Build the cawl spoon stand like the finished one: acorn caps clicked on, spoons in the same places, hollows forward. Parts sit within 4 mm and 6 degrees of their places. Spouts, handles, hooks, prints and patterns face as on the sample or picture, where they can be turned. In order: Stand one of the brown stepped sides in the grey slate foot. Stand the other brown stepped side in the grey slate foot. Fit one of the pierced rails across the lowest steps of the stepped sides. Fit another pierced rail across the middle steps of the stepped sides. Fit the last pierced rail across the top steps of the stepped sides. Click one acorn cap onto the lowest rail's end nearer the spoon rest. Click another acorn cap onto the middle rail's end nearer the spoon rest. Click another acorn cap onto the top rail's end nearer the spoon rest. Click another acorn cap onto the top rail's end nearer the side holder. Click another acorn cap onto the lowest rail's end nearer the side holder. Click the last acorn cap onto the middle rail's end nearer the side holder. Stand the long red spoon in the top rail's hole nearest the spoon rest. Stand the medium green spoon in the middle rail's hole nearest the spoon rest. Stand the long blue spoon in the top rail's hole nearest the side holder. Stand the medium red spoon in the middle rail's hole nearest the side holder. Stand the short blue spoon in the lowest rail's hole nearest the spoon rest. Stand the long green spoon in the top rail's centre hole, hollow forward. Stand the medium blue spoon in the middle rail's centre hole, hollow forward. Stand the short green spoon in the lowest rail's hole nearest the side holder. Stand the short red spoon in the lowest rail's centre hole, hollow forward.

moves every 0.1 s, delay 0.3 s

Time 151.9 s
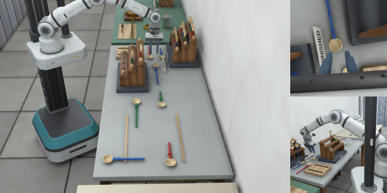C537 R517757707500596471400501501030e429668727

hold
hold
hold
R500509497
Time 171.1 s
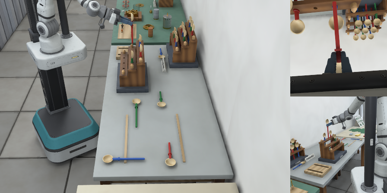C537 R483692683592539505495500600011e360621720

R499509500500501500500
R498518500500501501500
R498522500
R499520500
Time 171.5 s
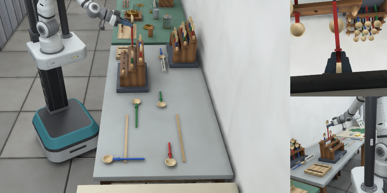C537 R483694683592539504495500600011e361621720

R499516500
R500512500
R500510500
R500512500
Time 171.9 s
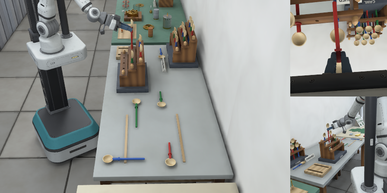C537 R482702683592540504496500600011e364622718

R500522500
R500532500
R500539500
R500541500
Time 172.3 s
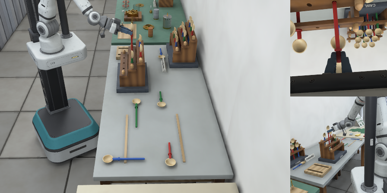C537 R482707683592540504496500600011e367623716

R500541500
R500537500
R500525500
R499514500
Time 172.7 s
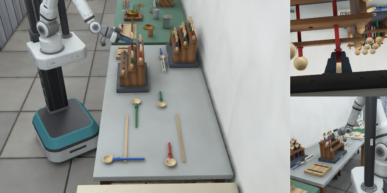C537 R482723683592540504496500600011e378627710

R499505500
R500502500
hold
hold
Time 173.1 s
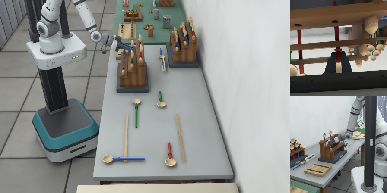C537 R482735683592540504496500600011e386632706

R500500500500500500512
hold
hold
hold
hold
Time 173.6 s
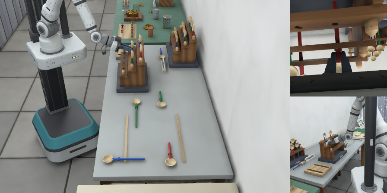C537 R482735683592540504496500600011e386633705

hold
R494497500
R483492499
R476481500
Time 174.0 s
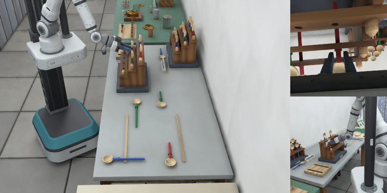C537 R482735683592540504496500600023e386633705

R477467502
R487456504
R500450504
R511448503500500500507
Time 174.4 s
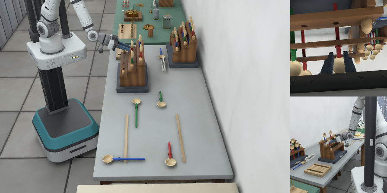C537 R476731683592540504496500600023e380629707

R516448501
R519449499
R522450497
R526452494
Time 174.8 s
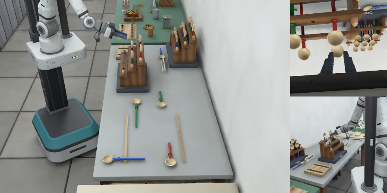C537 R476708685592540503496500600027e362622719

R530455491
R533458489
R535460486
R536462485
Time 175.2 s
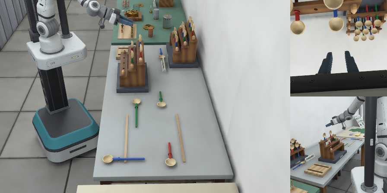C537 R484689683592540503496501600030e360621721

R538464484
R539465483
R539465483
R538465483
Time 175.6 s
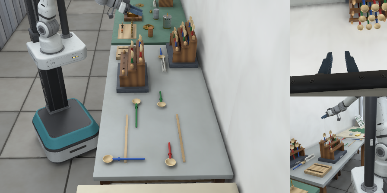C537 R499672678592540504496501600030e366623718

R539465484
R541467488
R545471494
R541484505500503503500
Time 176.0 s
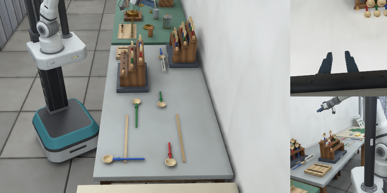C537 R516657670592540504496500600030e379628711

R530503518501507507500
R517517528501511510500
R505524530502513512500
R499529529503514513500
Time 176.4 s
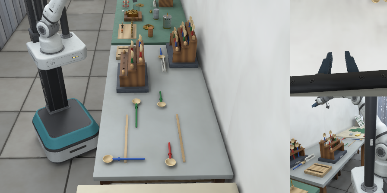C537 R533646668591542502497500600030e397639705

R496531528503514513500
R495531528504513513500
R494531528504513513500
R494532528505514513500
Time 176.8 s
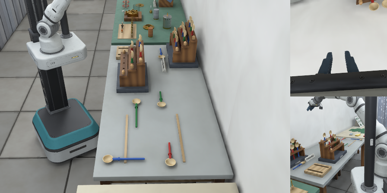C537 R538656680582557489515498599030e402640713

R494532530506514512500
R494531530507513512500
R494531530507513512500
R495531530507513512500
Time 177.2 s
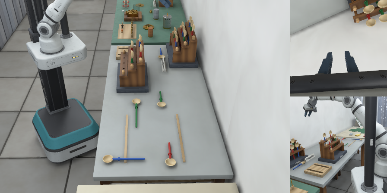C537 R536670692566572478535496594030e406642720

R495531531508513511500
R494531530509513510500
R494532529510513510500
R495534527510513510500
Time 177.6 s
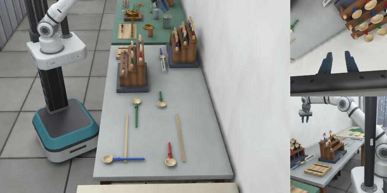C537 R533683705548584475553495585030e413648726

R496536526510513510500
R495537524510513509500
R496538522511513508500
R496538519512513507500
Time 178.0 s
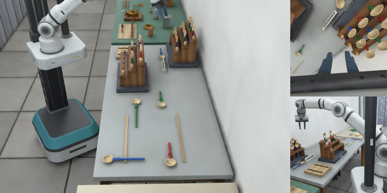C537 R531697718530593480569493572030e421657730

R497540517512513507500
R497540514512513506500
R498541512512513505500
R498540510513513505500
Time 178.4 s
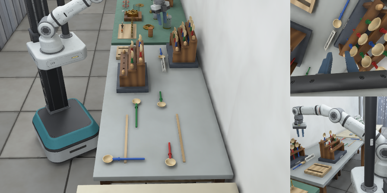C537 R529713727516598491583492555030e428666731

R499541508513513505500
R500541506513513504500
R500541505513513503500
R500541505514514502500
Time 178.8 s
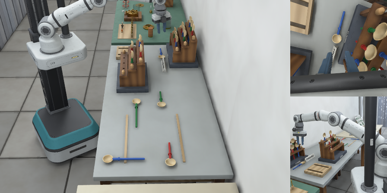C537 R529731733507599507593491536030e431672729

R500541505514514501500
R500536504511511501500
R500529502507507500500
R501520502
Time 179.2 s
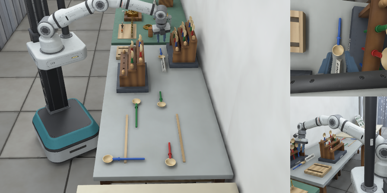C537 R529751736506596528599490512030e434678724

R500509501501501500500
hold
hold
R501509504
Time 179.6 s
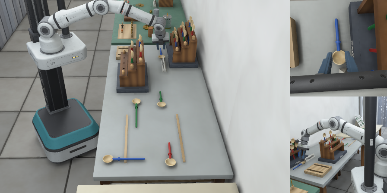C537 R529762736508593536599490503030e435681723

R502519508
R502525511
R502525510500500499500
R501522508
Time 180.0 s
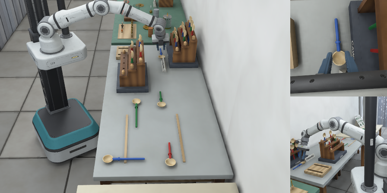C537 R529764737508593536599490502030e436682723

R502516506
R501508504
hold
hold
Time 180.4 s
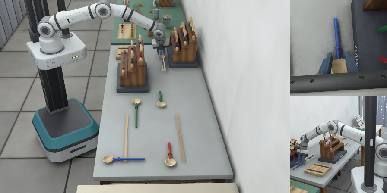C537 R530774741509593536599490502030e438687725

R500499500500500500470
hold
hold
hold
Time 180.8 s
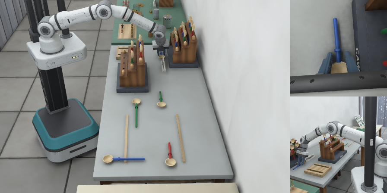C537 R530777742509593536599490502030e438688725

hold
hold
R500498500500499500500
R500488500501498499500
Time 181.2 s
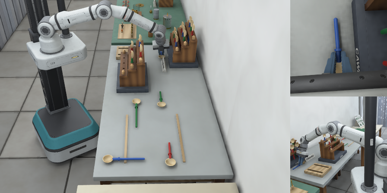C537 R530776742509593536599490502011e438688725

R500476500501497498500
R500464500503493494500
R499457500505488491500
R499453498506486489500
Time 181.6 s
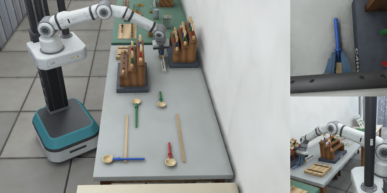C537 R530775742509593537599489504010e438688725

R498452496505487489500
R496453494504487488500
R494454492504487486500
R493455490503488486500
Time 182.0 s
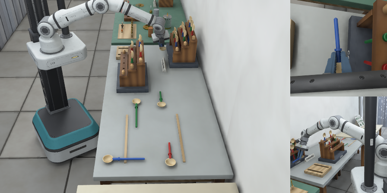C537 R530755742514588545595474520010e432674722

R491455488502489485500
R489458484502490485500
R487460481501490484500
R486462478500491484500
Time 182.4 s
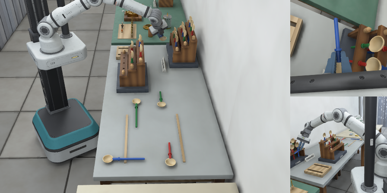C537 R528737739522583551584457533010e426664720

R484465476499491484500
R482469473498492484500
R481472470497493483500
R479475469496493483500
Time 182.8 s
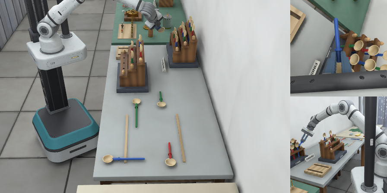C537 R523720731533576556566439543010e415651716

R478478468495493483500
R478482467494494483500
R477485466493495483500
R476488465492496484500
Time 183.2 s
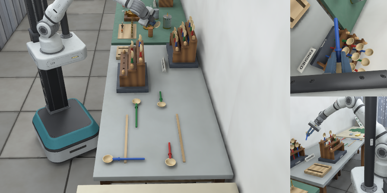C537 R513706716546568557541426554010e400639710

R476490464491497484500
R477491464490497484500
R477492465489497485500
R477493465489498486500
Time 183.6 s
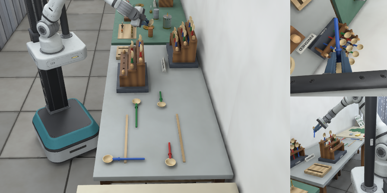C537 R503700701558561554519425564010e388633708

R477493464488498486500
R476493464487499486500
R476493465487499487500
R477493465486500487500
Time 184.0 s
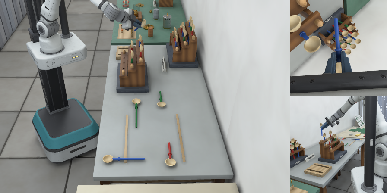C537 R493697686570554547500435576010e379629706

R477494464485500488500
R477499464485501489500
R478505466485502490500
R481515469484502491500
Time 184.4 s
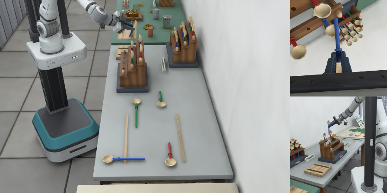C537 R483694670580548537488453587010e372627704

R484524473483502491500
R489532481483502492500
R493536488483503494500
R497532494487502496500
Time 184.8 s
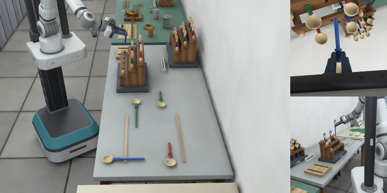C537 R474697658586544526485473595010e369626703

R499525498492501497500
R500514500
R500504500498500500500
hold
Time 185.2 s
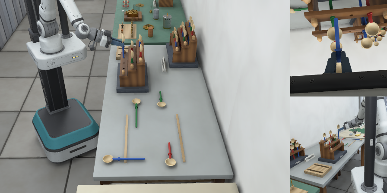C537 R471711652591540514487496599010e371628698

R500500500500500500500
R500500500
hold
R499499501500498500500
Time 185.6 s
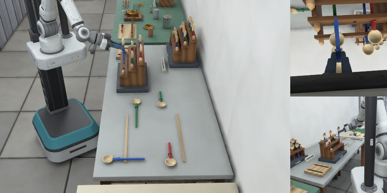C537 R471714651591540512487501599010e372629697

R499500501500496500500
R499500500500495500500
R499501500499495500500
R500508500
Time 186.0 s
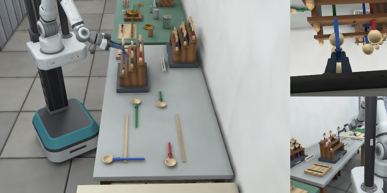C537 R471714652591539513486500599010e372629697

R500516501500499500500
R500521501
R500521500
R500516500
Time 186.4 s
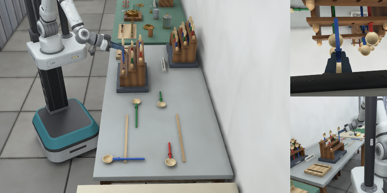C537 R471716652590540518480501598010e373631695

R500512500
R499510500
R499512500
R500521500
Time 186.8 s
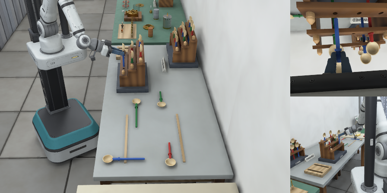C537 R471725652590540518480501598010e377634690

R500530500
R500535500
R500534500
R500524500
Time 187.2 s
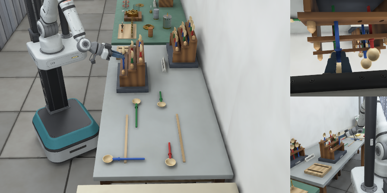C537 R470730652590540518480501598010e379636687

R500514500
R499506500
hold
hold
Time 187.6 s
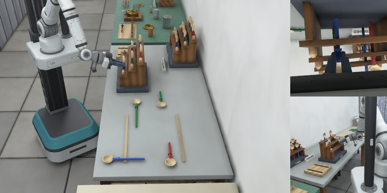C537 R471744652590540518480501598010e385643680

R500500500500500501513
hold
hold
hold
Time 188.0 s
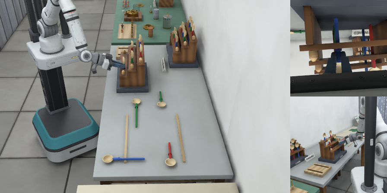C537 R471745652590540518480501598010e385644680

R495497499
R487494498
R481489496
R479483496
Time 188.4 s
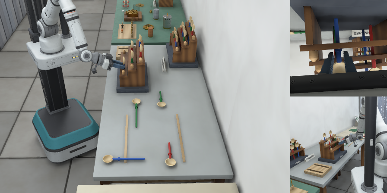C537 R470745652590540518480501598023e385644680

R486488498
R498502500
R506510501
hold
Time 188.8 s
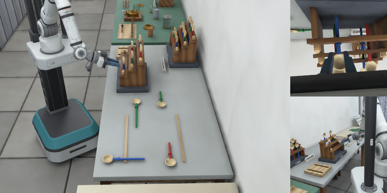C537 R463740650590540518480501598023e380640681

hold
hold
hold
B502500497
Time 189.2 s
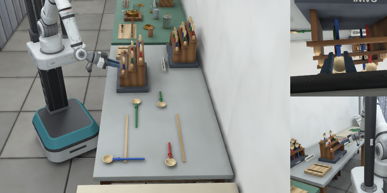C537 R464742650590540518480501598023e380641680

R500500500 B506500490
B512500477
R500501498 B519499461
B526499445
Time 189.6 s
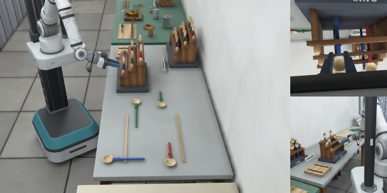C537 R464742650590540518480501598023e380641680

R499500498 B531498432
B536496420
R499500499 B540494410
B544493405
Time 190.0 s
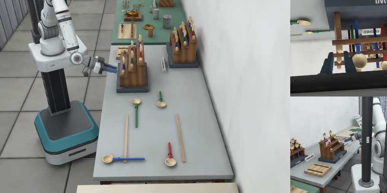C537 R459742627591540509490501599023e379641666

B545492404
R500500501500501500500 B546489405
R499500499 B546486410
B544484413
